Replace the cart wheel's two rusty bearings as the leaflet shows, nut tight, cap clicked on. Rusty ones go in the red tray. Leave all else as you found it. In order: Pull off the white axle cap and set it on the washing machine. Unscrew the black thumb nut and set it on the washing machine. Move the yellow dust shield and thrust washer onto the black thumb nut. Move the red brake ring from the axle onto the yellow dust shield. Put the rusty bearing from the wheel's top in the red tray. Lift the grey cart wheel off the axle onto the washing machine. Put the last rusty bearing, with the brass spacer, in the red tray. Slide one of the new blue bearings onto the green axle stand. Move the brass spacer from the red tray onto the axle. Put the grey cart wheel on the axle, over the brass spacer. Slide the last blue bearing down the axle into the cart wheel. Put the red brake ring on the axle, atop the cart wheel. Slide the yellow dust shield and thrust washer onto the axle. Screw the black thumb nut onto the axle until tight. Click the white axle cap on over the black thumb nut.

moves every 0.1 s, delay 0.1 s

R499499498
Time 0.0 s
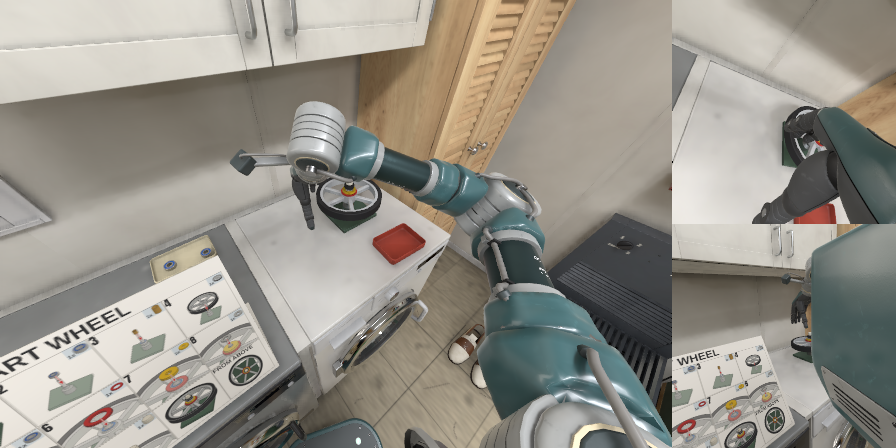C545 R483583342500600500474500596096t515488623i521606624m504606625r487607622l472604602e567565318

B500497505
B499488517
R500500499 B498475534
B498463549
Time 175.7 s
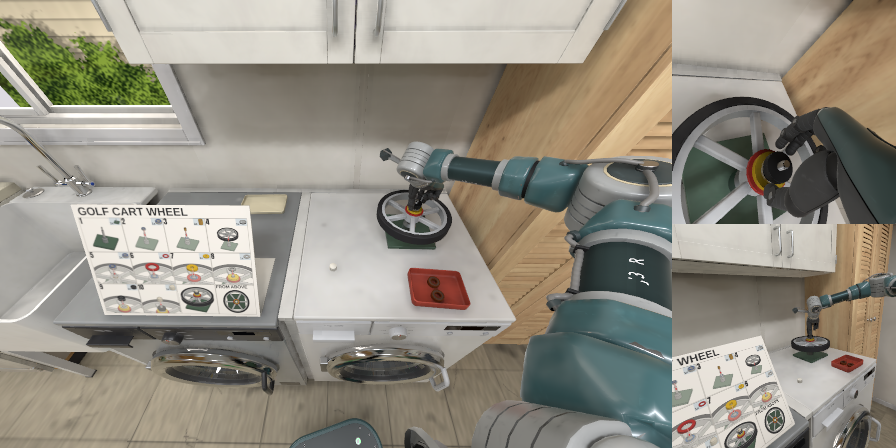C545 R565617385502600502574497567042t515518624i524575625m506576625r490540566l479539559e594548302

R499499498500470500500
R501499497500475500500
R500499498501489500500
hold
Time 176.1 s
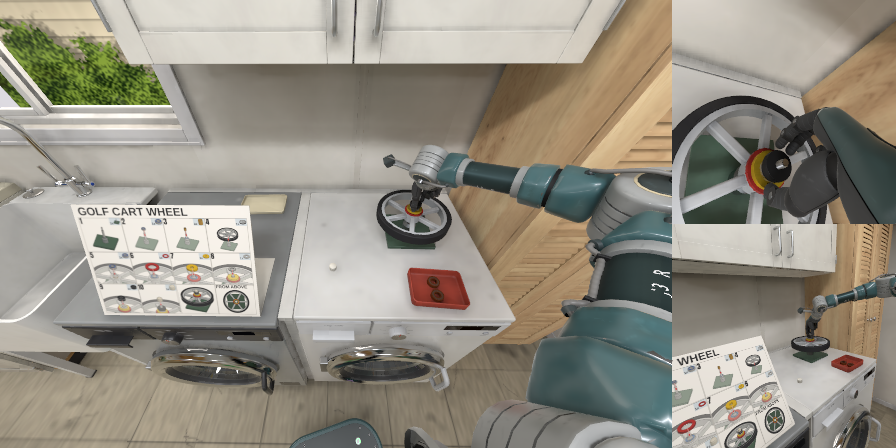C545 R565616385502600502552497585042t515518624i524575625m506576625r490540566l479539559e599549297

hold
hold
R500499498
Rt500505500i500495500m500495500
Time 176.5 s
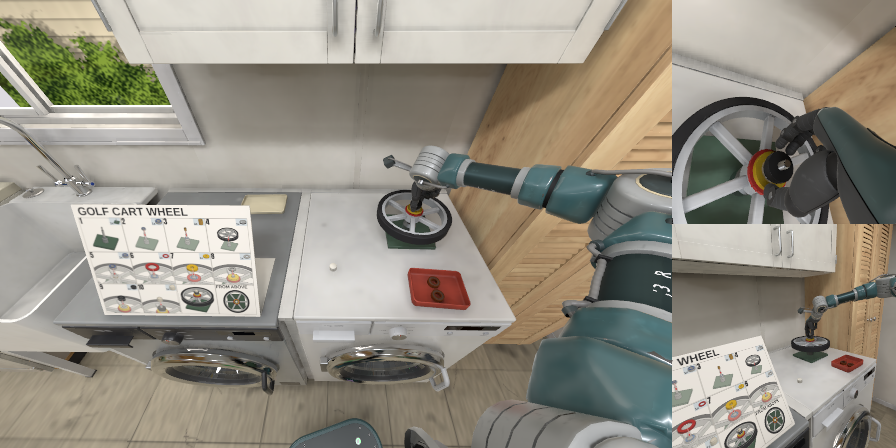C545 R565617385502600503552497586042t515518624i524575625m506576625r490540566l479539559e599549297

hold
Ri500494500m500495500
R499500499500501500500t500501500i500494500m500495500
Rt500499500i500494500m500495500
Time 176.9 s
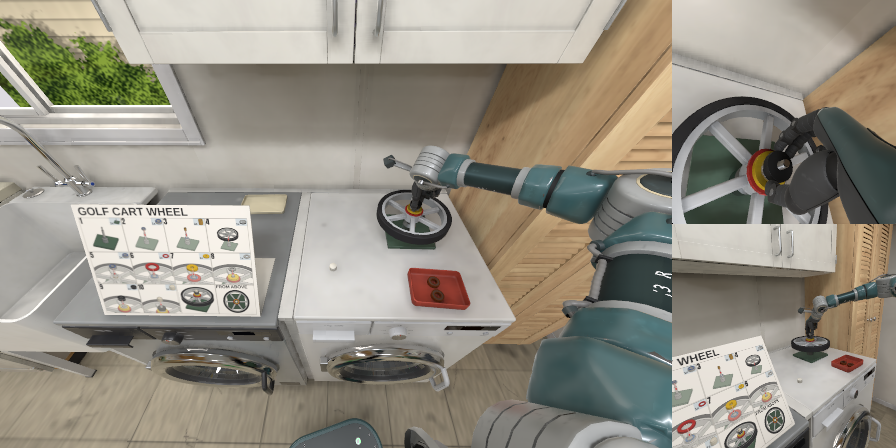C545 R565616385502600503552497586033t515522624i524569626m506570625r490540566l479539559e599549297

Ri500494500m500495500
R499499498500504500500i500500499m500495500e496497504
R499499498500510500500t501509499i499496499m500497499l500501500e492494507
R499499498500521500500t501516497i498492498m500494497r500500497l500501498
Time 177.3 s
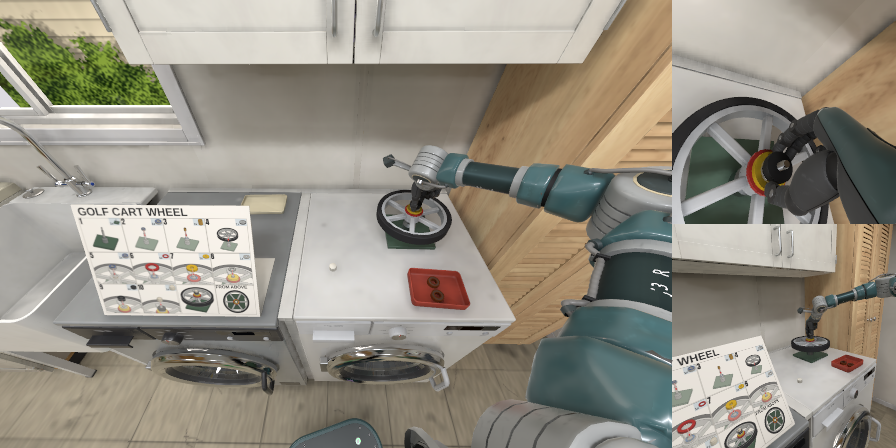C545 R565617385502600502555497583031t515521624i524567626m506566626r490540566l479539559e599549297

R499499498500535500500t502522494i498488497m499490495l501500497
R499500499500544500500t502517496i499490497m499491496r500500497l501500497
R499499499500547500500t502518496i499488497m499490497r500500497l501501498
R499499498500547500500t502520495i498488497m500489496r500500497l500500498
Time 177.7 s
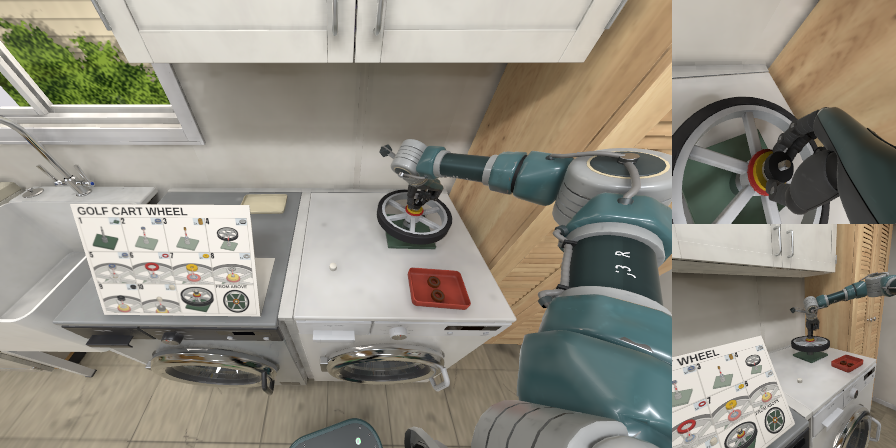C545 R565617385502600501588497547027t514523624i524565625m506566625r490540563l479539556e590547305

R499499498500548500500t503521494r500500497l500500498
R498499499499548500500t503522494r500500497l500500498
R498499499499547500500r500501497l500501498
R498499498500537500500
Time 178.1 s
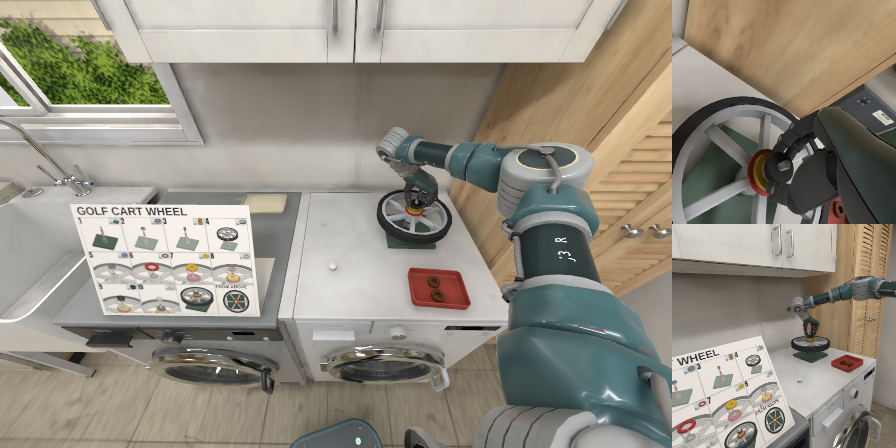C545 R565617385502600499598498482027t514524624i524565626m506566625r490540559l479540553e574550315

R498499498500519500500
R498499498500505500500i498488496r500501499l500501499
hold
hold
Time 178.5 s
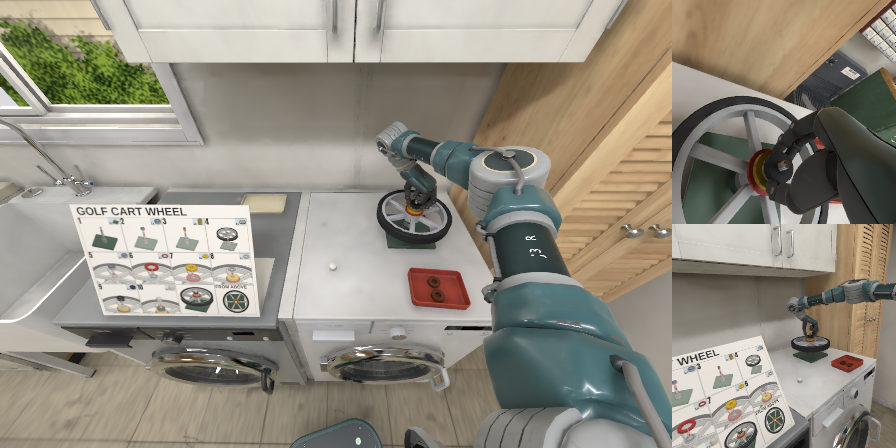C545 R565617385502600498590498457027t515524624i524565626m506566625r490541557l478541552e565553318

Rt501511498i499494498m500494498
R499499499501498500500t499500500i500500501m500499500
R499499499501493500500t500499500i500501500m500501500
R499499499500486500500t500498500i500501500m500501500
R499500499500472500500t500498500i500501500m500502500
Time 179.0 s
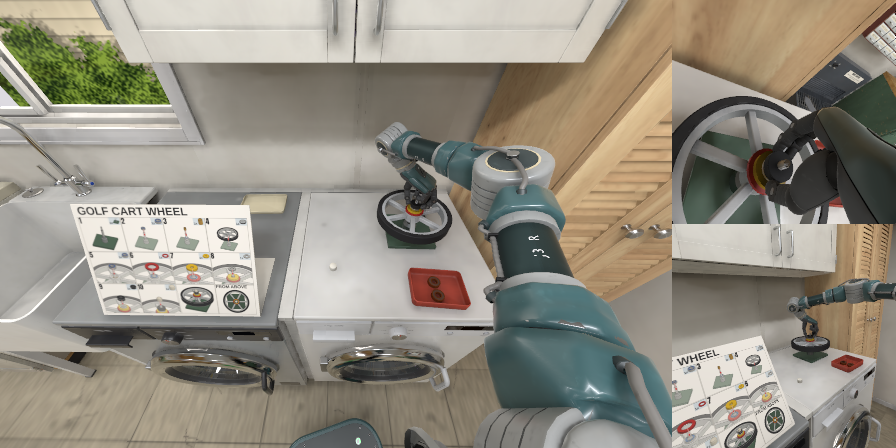C545 R565617385502600499593498462031t515522624i524568626m506568626r490541557l478541552e567553318

R500500499500460500500t500497500i500502500m500502500
R500499498500453500500i499506499m500505499r500500503l500499502
R500498498500451500500t500499500m500505499r500499504l501497503
R500499498500451500500i500503499m500503499r500499503l500498505
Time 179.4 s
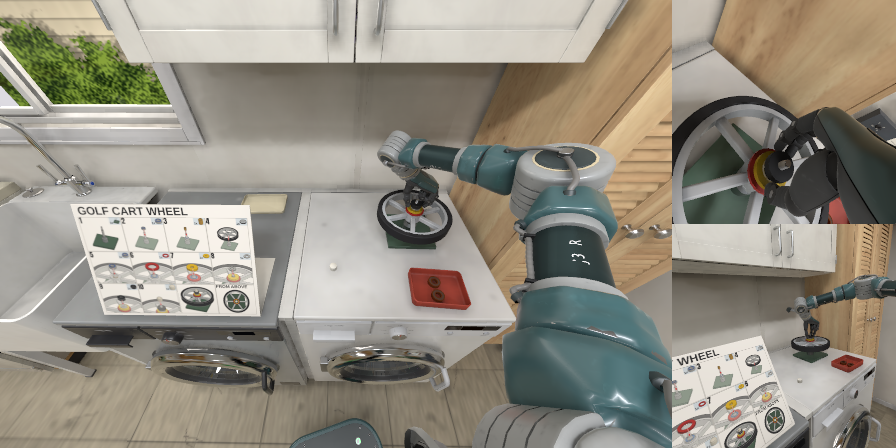C545 R565617385503600500599497517038t515519624i524572626m506572625r490541559l478541553e579549313

R500499498500452500500t500501500r500499505e538496472
R500499498500452500500i500499500m500499500l500500502
R499499499500455500500r499501503l501500502
R500499499501471500500r500500502
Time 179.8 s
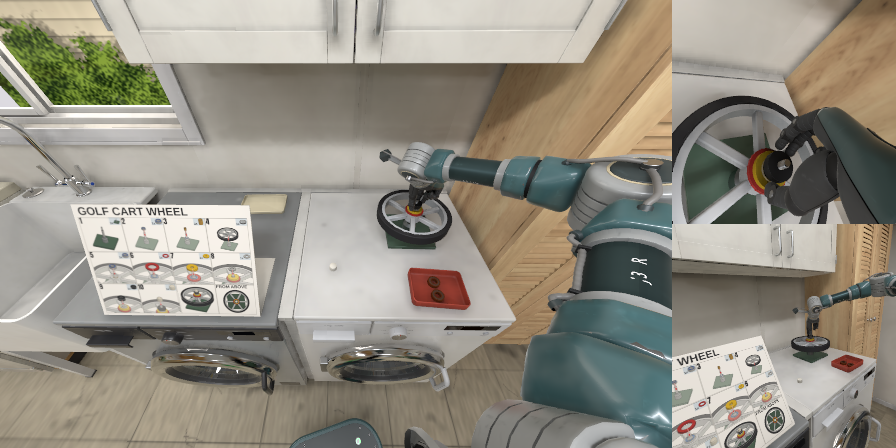C545 R565617385503600501566497575038t515520624i524574625m506574625r491540564l478539557e594547302

R500499499501488501500r500500502l500500502
R499499499
hold
hold
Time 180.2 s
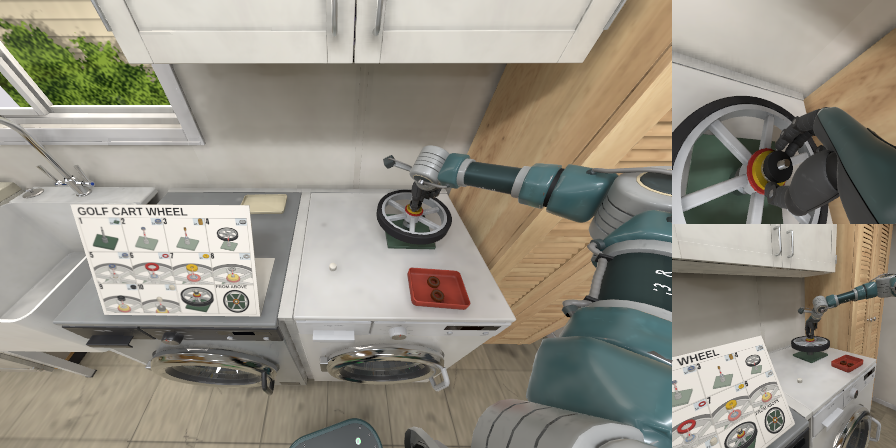C545 R565617385502600502551497586038t515520624i524573625m506573625r490540566l478539559e599549297

hold
Rt500505500i500496500m500496500
R499499499
R499499499500501500500t500505500i500496500m500496500
R499499499500503500500t500499500i500496500m500496500
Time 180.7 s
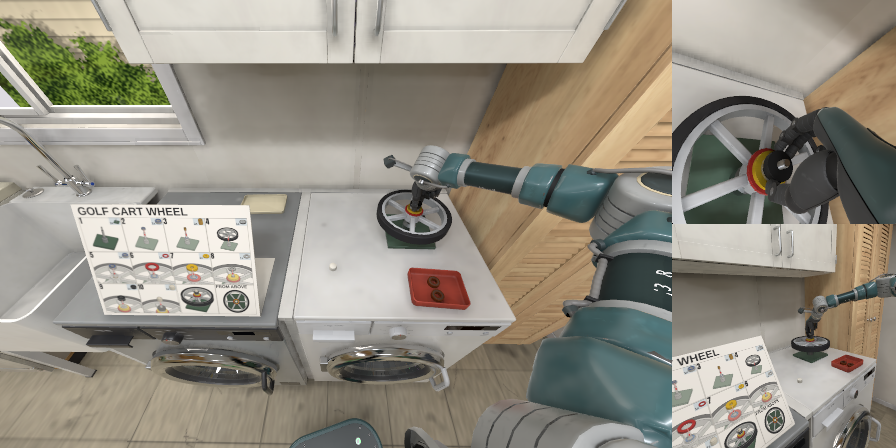C545 R565617385502600502551497586032t515523624i524570625m506570625r490540566l478539559e599549297

R499499499500510500500i500498500m500496500
R499499499500519500500t501502500i500499500m500501500
R499500499500536500500t501511498i499497499m500497499r500500499l501500499
R499500498500550500500t502519495i499493498m499493497r500500497l501501497e461496532
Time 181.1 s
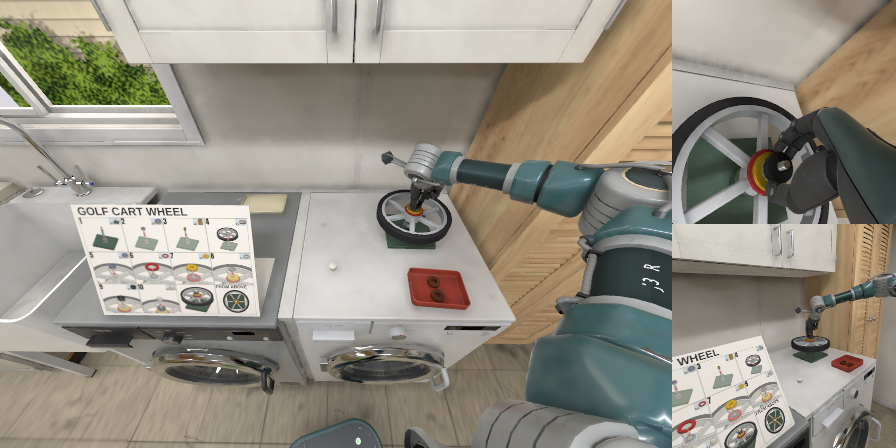C545 R565616385502600502567498574031t515523625i524569625m507569625r490540566l478539559e597548299

R499499499500558499500t503523493i499490497m499490496
R499499500500560499500t504521494r500500497l501500497
R499499500500560499500i499489497r500500497l500500498
R499498500500556500500r500500497l500500498
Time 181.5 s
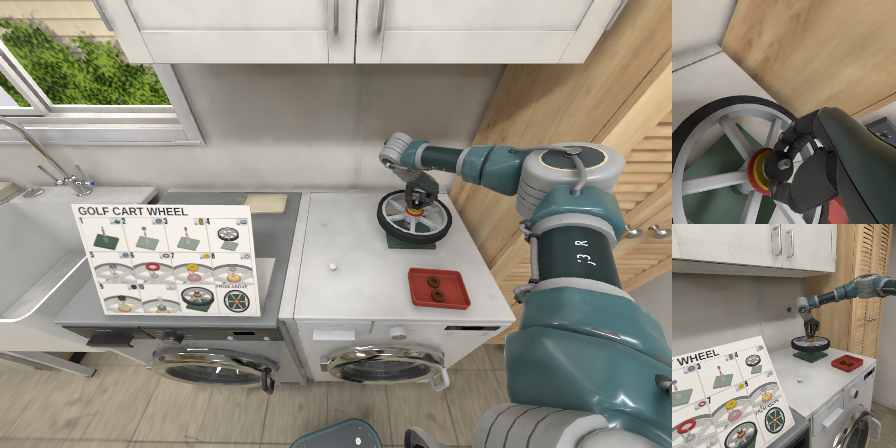C545 R565617385502600500600498504026t512526624i524567625m506567624r490540562l479539556e580548312

R499498499500538500500t506520494r500500497l500500498
Rr500500497l500501498
hold
hold
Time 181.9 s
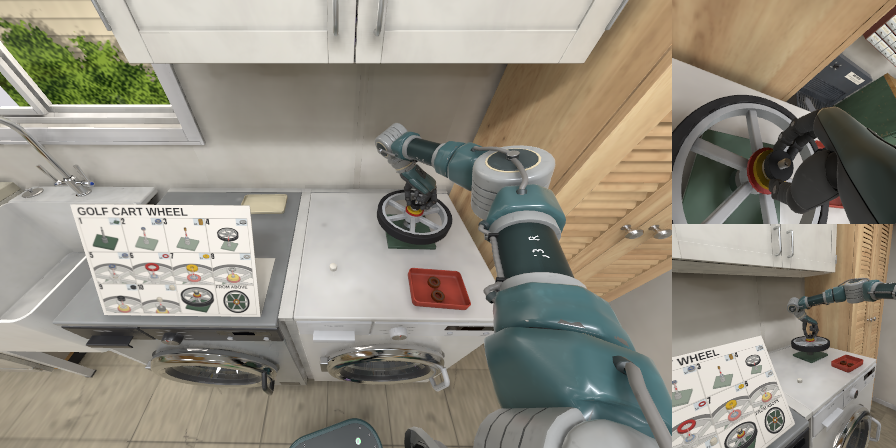C545 R565617385502600498592498461026t512526624i524567625m506567624r491540559l479540553e567553318

Rt504511498i499494499m500495499
R500498499500499500500t500501500i500499500m500499500r500500501
R500498499500495500500t500499500i500501500m500501500l500499501
R500499499501488500500t500499500i500501500m500502500
R500499499501474500500t500499500i500502500m500502500
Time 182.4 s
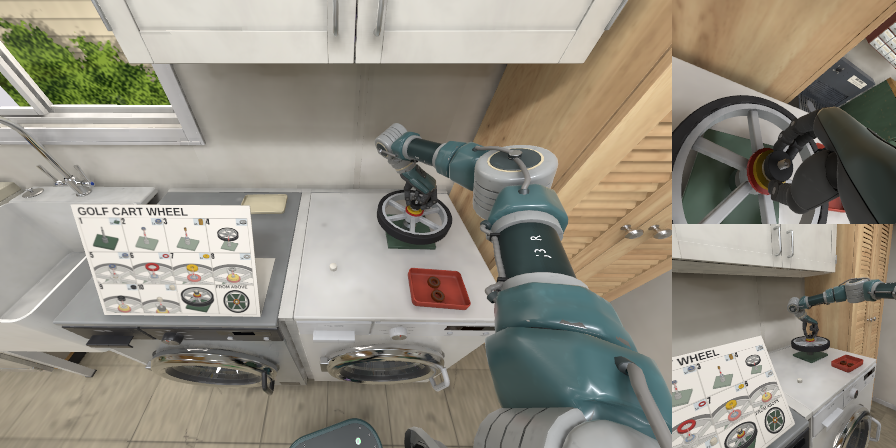C545 R565617385502600498594498466030t512524624i524569625m506568625r491540559l478540553e567552318

R500499499500461500500t500498500i500502500m500502500
R500499498500454500500t500497499i500503499m500502499
R500499497500453499500i500501499
R500499497500452499500i500501500m500501500
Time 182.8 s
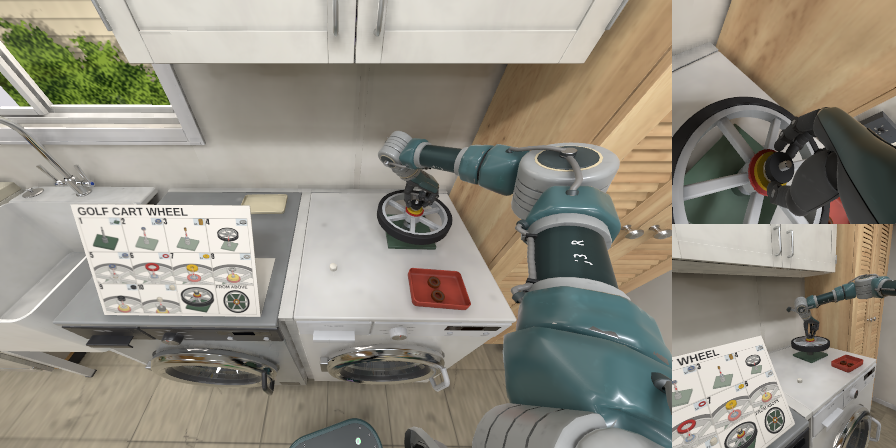C545 R565617385502600500598498519035t512521624i524572625m506571624r491540559l478540554e579549312

R499499498500452500500
R499499498500453500500t501500501m500501501r500500502l500500502
R500499498500456500500t502500501r500499503l500500503e530500473
R500499499500472500500i499501500m501501500r500500502l500500503
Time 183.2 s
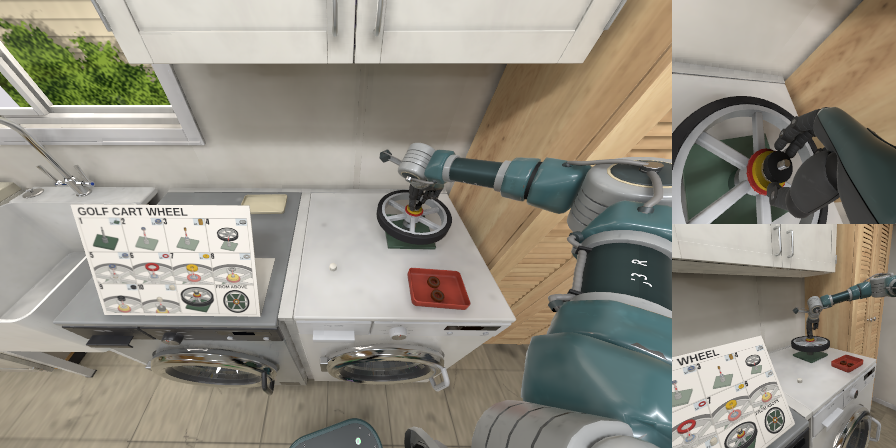C545 R565617385503600502565497576037t513521624i525572625m506572625r491540560l478539555e594548302

R499499499500488501500r500500502l500500503
Rt501500500r500500502
hold
R500499499501501500500t501502500i500498500m500498500r499501503l501500502
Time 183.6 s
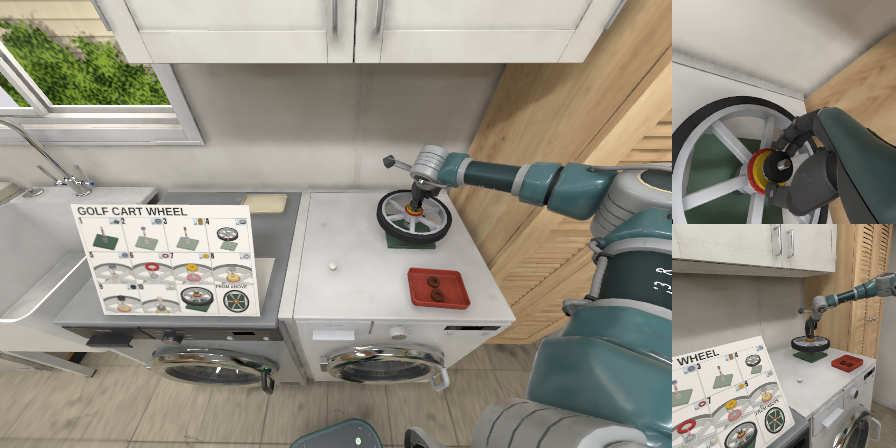C545 R565616385502600502551497586037t514521624i524573625m507573625r491539563l478539558e599548297

Rt501504500i500496500m500496500
R500499498500501500500
Rt500499500i500496500m500496500
R499499499500503500500i500496500m500496500
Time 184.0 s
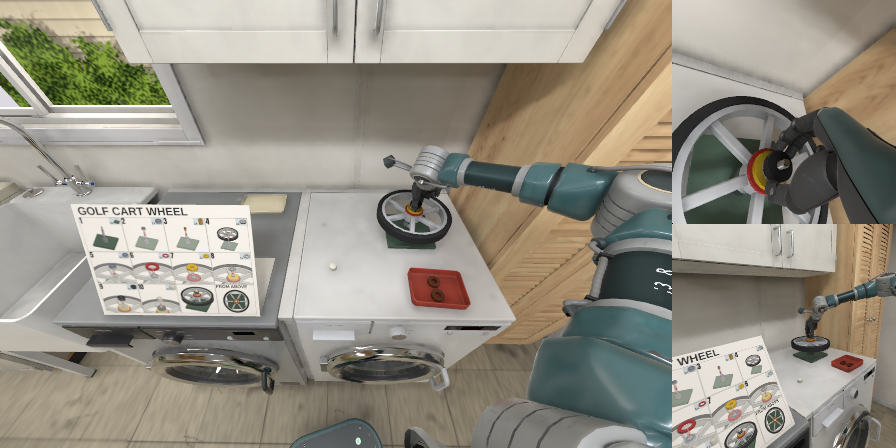C545 R565616385502600502552497586032t515523624i524570625m507569625r490540566l479539560e599548297

R499499499500510500500i500496500m500496500
R499499499500519500500i500501500m500499500
R499500499500536500500t501508499i500498499m500498499r500500499l500500499
R499500498500551500500t501517497i499494499m499494498r500500497l500500497
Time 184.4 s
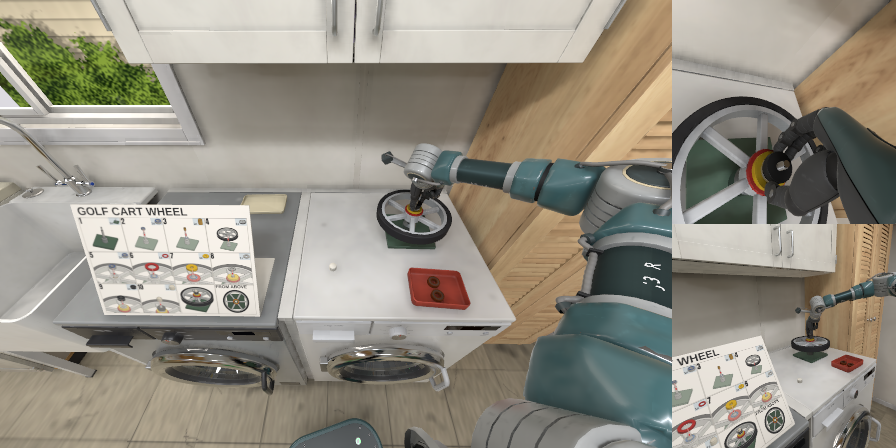C545 R565616385502600502567497574032t515521624i524568625m507567625r490540566l479539560e596547299

R498499499500558500500t502522495i499490498m499491497
R498499499500560500500r500500497l501500497
R499499499500559499500t506521495i498489497m500487496r500500497l501501498
R498499499500556499500t509520495i498489497l501501498
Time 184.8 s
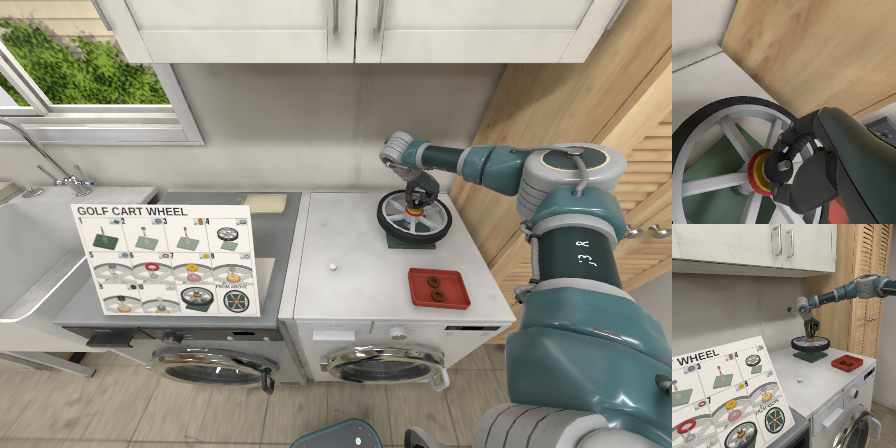C545 R565617385502600500600498504025t509526623i524566625m506566625r490540562l479540556e580548312

R498499499500538500500t512519495r500500497l500500498
R498499499500517500500t515519495l500500498
Rt517519495m499488495r500501497l500500498
hold
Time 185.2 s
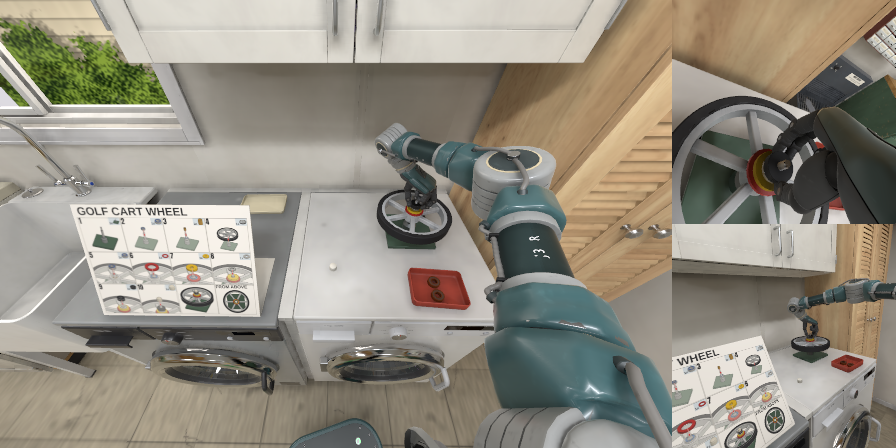C545 R565617385502600498592497462023t506527623i525565625m507566625r490540559l479540554e567553318

Rt514515496i497492497m499490496l500500498
Rt505506499i499497499m499496499r500499500l501500500
R499498500t499500500i500501500m500501500r500499501l500500501
Rt500499500
Rt501498500i500501500m500502500r500500501
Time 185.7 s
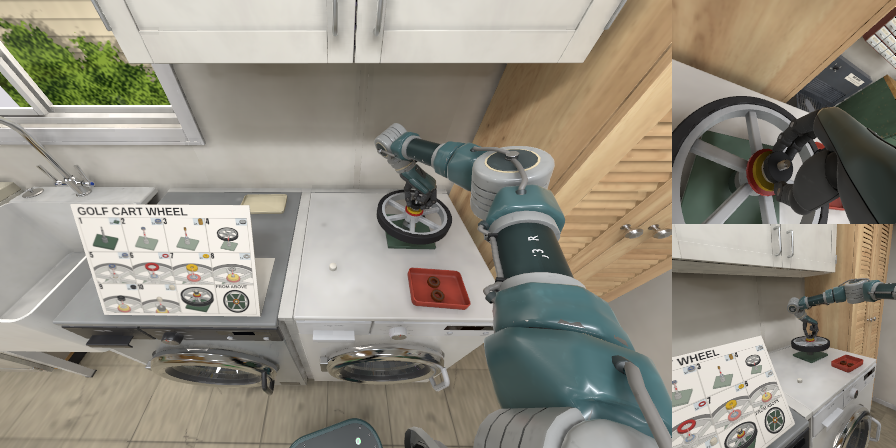C545 R565617385503600498592497462025t505526623i525566625m507567626r490540558l479540553e566553318

Rt501498500i500502500m500502500
Rt502495501i500505500m500505500r500500501l500500501
R499499498t505494501i499508500m500507499r500500502l500500502
Rt506496501i499506500l500500503
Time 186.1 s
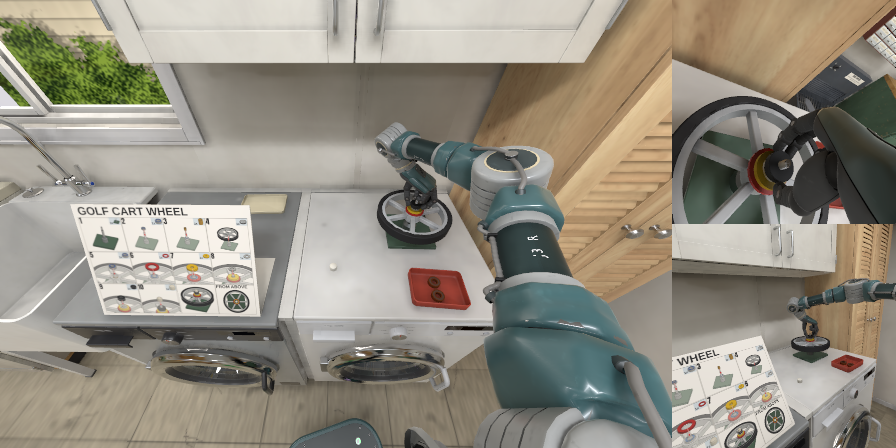C545 R565617385502600498592497461032t506523623i525569625m507571626r490540559l478540554e566553318

Rt506498501i499502500m500502500r500500502
Rr500500502
Rt503500500r500500502l501500502
Rr500500502
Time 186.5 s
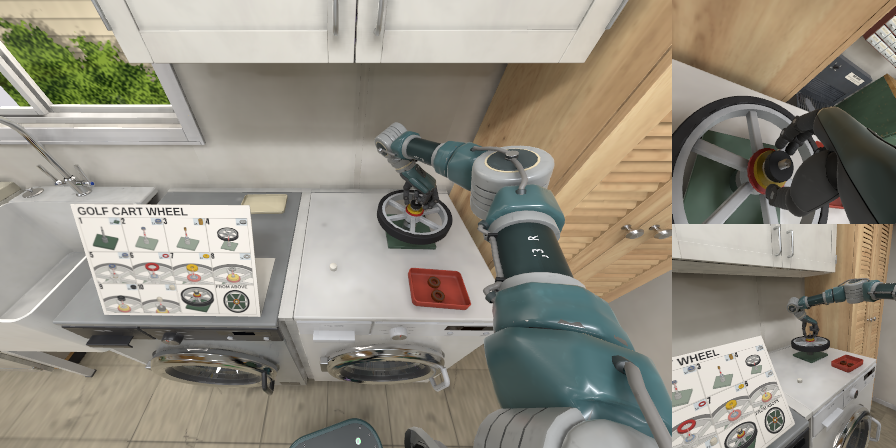C545 R565617385502600498592497461041t513519625i524575625m507575625r490540562l478540557e566553318

Rr500500502
R499497498r500500502l500499501
R499487498r500500502
R499475498
R495466496500499500500l501500501
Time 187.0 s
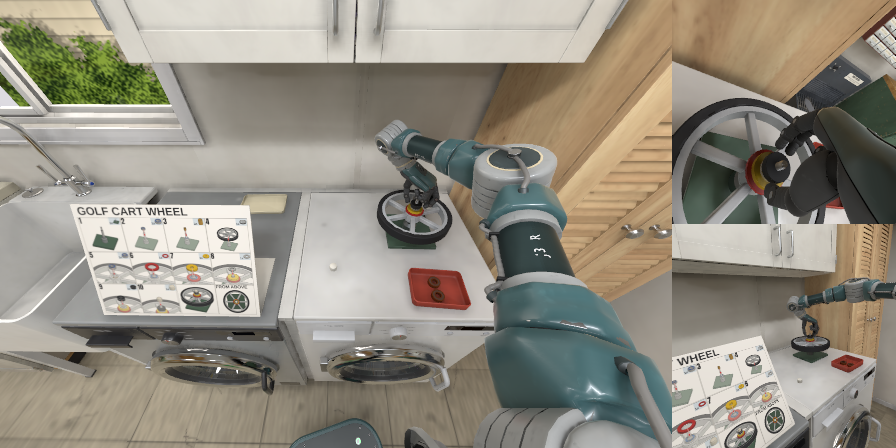C545 R565614385502600498592497461041t515519624i524574625m507575625r490540565l478539559e567552318

R489464492500497500500e502478496
R475480484500490500500e505477495
R461500476500482500500
R452516470500477500500
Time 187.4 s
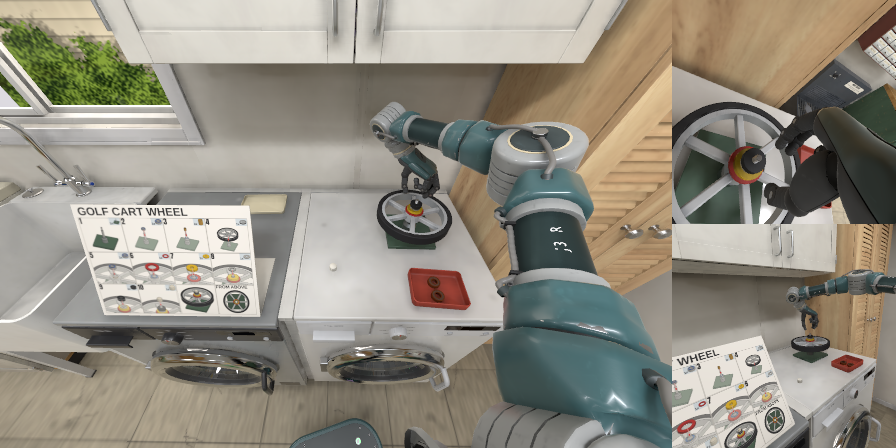C545 R558604381502600499595497470041t515519624i524574625m507575625r490540566l479539560e569544316

R449519470500476500500
R449521470500476500500
R448521469499476500500
R449521469499476500500
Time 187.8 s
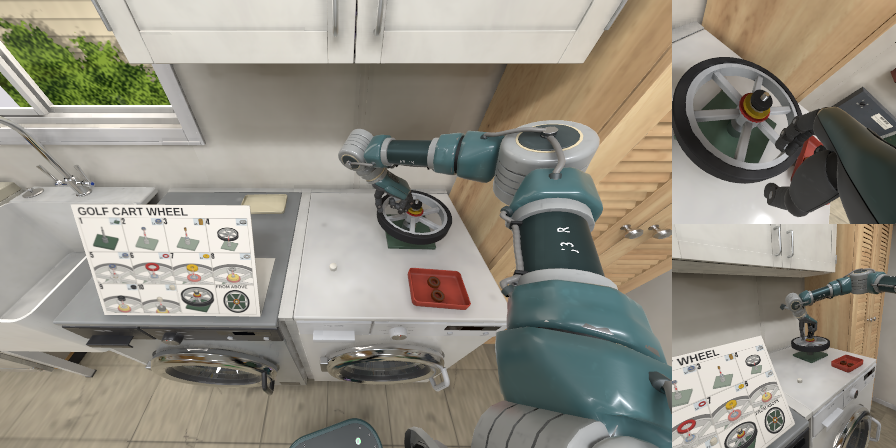C545 R538612370503600500600497504041t515519624i524574625m507575625r490540566l479539560e571543316

R449521470500477500500
R449521470500477501500
R449521470500477501500e476503508
R451520470500477500500e473503508
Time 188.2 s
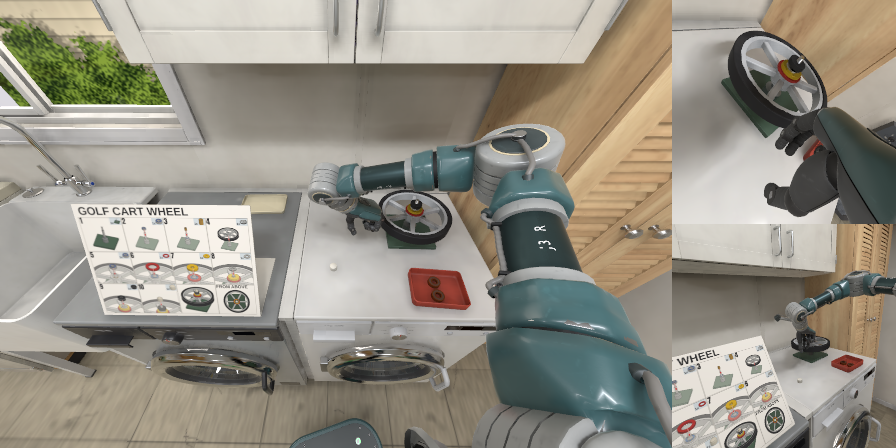C545 R517620358503600501593497536041t515519624i524574625m507575625r490540566l479539560e565545318

R453521472499478500500
R463524478499482500500
R475526485500488500500
R488527491500494500500
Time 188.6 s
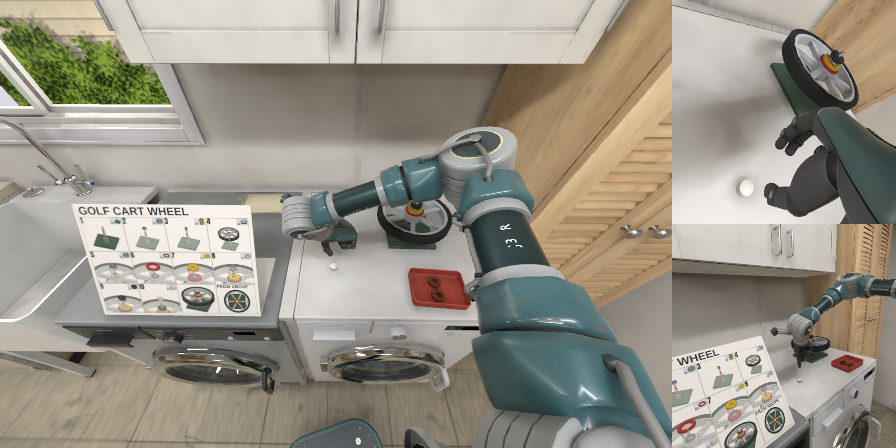C545 R500630348503600501579497561041t515519624i524574625m507575625r490540566l479539560e554548322

R495523496
R498515498
hold
R500500499
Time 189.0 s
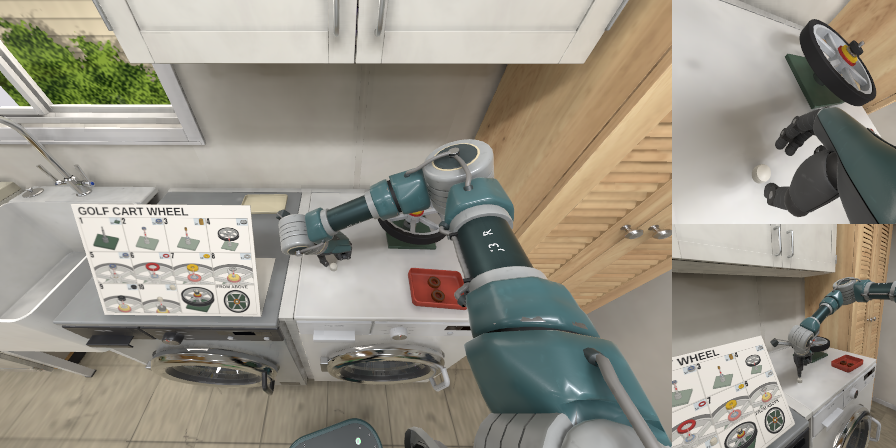C545 R498638347503600501577497563041t515519624i524574625m507575625r490540566l479539560e549553323

hold
hold
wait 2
R499499500
hold
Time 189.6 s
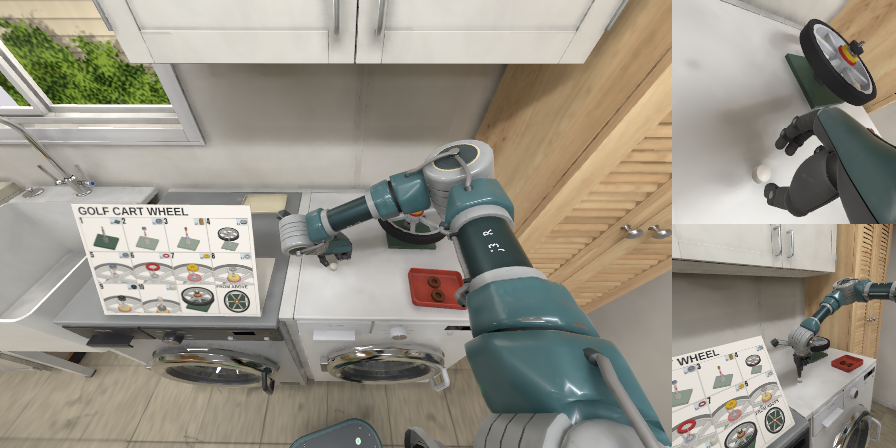C545 R498638347503600501578497563041t515519624i524574625m507575625r490540566l479539560e550553323

hold
R499500499
hold
R499504498t500505500i500495500m499495500
R498514498
R498522498m500495500
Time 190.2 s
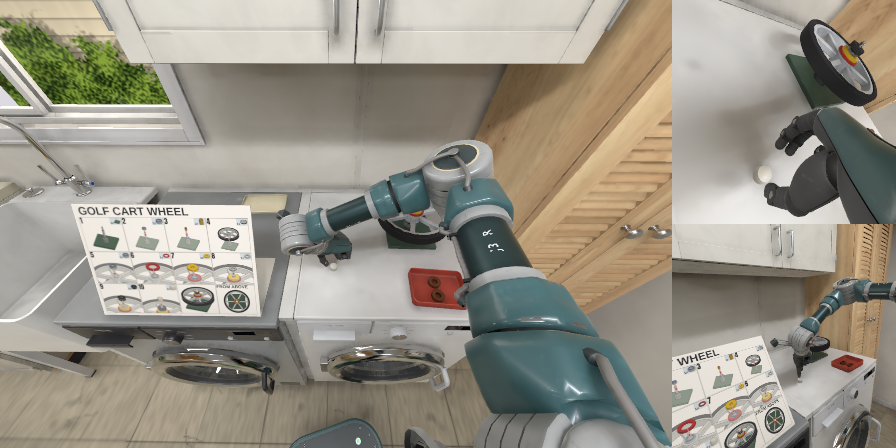C545 R498638347503600501578497563039t515520624i524573625m507574625r490540566l479539560e549553323

R499524499t500504499m500498499
R499518499t500501500i500499500m500499500
R500510499t500504499i500498499m500497499
Rt501510498i499494499m500494499r500501498l500500498
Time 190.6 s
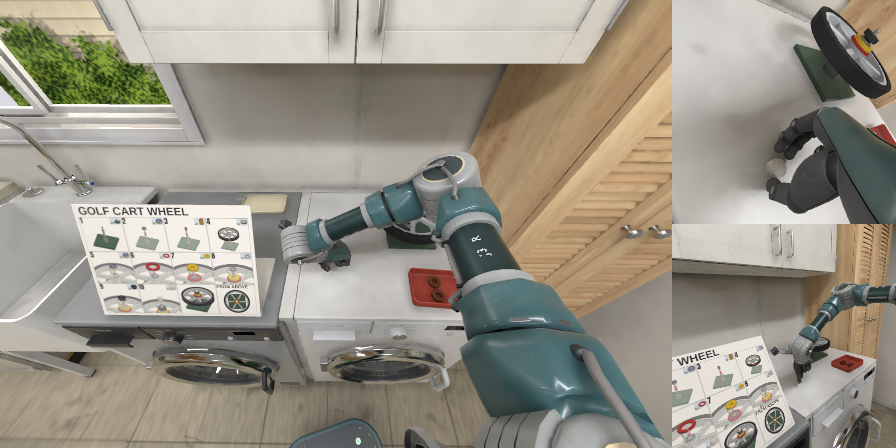C545 R498647347503600501578497563029t515525624i524569625m506569625r490540566l479539560e547559323

Rt500501500i500499500m500499500r500501500l500499500
Rt500496501i500502501m500502501r500500501
Rt499493502m500503501l500500501
Rt500500501i500498500m500498500
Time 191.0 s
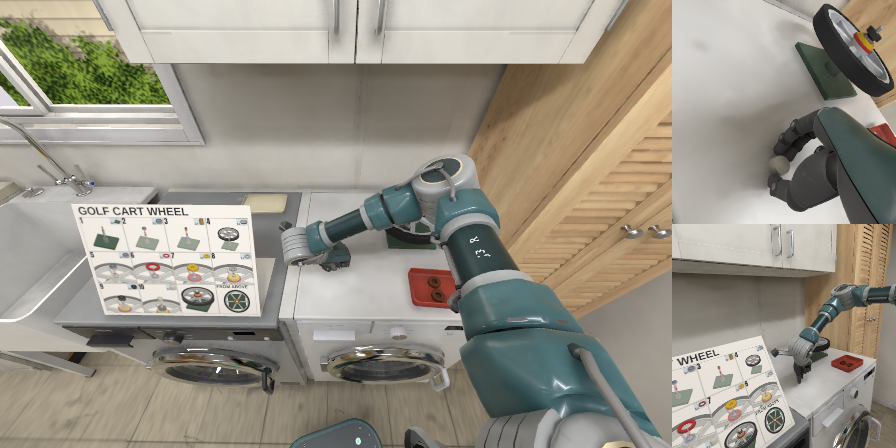C545 R498648347503600501578497563024t515528624i524567625m506567625r490541566l479539559e547559323

Rt500504500i500495500m500495500
R499500498t500505500i500495500m500495500
Rt500505500i500495500m500495500
Rt500499500i500495500m500499500
